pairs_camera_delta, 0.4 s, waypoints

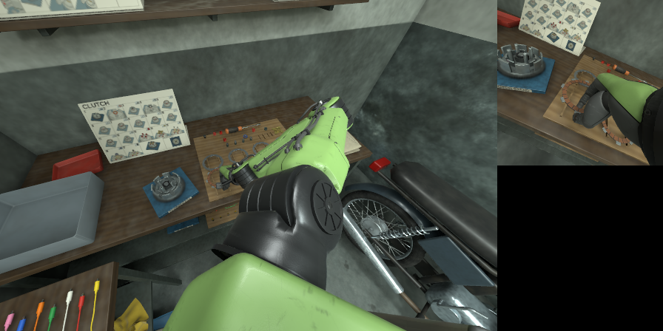R -107 85 706, -24 67 71, -36 -74 57, 4, tips 15 34 124, 16 60 125, 7 45 63, -10 43 56. Base. Head -66 52. Camera 695, 0 -61 -79

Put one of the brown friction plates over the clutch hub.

position x=+2 y=+0 z=-2 rotation rx=+0.2 ry=+0.3 rz=-0.1 grip=-4 thumb thumb_x=+1 thumb_y=+13 thumb_z=-4 index index_x=+2 index_y=-13 index_z=-4 middle middle_x=+0 middle_y=-1 middle_z=+1 ring ring_x=+0 ring_y=+0 ring_z=+0 | base forward=-73 left=-5 turn_left=+9.4
